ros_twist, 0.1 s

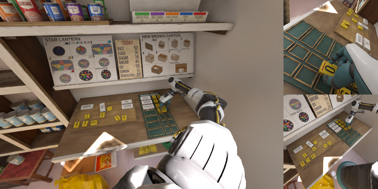R 291 -567 60, -13 12 -98, 53 85 3, 17, tips 15 25 124, 15 69 125, 7 45 63, -10 43 56, -22 42 51. Base. Head -45 40. Camera 47 -63 661, 54 -54 -64, -71 -71 0

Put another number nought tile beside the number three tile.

twist: {linear: {x: 0.031, y: -0.015, z: -0.016}, angular: {x: 0.01, y: 0.03, z: 0.00}}
gripper: {position: 0.002}
thumb: {thumb_x: 0.000, thumb_y: 0.000, thumb_z: 0.000}
index: {index_x: 0.000, index_y: 0.000, index_z: 0.000}
middle: {middle_x: 0.000, middle_y: 0.000, middle_z: 0.000}
ring: {ring_x: 0.000, ring_y: 0.000, ring_z: 0.000}
little: {little_x: 0.000, little_y: 0.000, little_z: 0.000}
cmd_vel: {linear: {x: 0.100, y: -0.068}, angular: {z: -0.18}}
head: {pan: 0.00, tilt: 0.00}
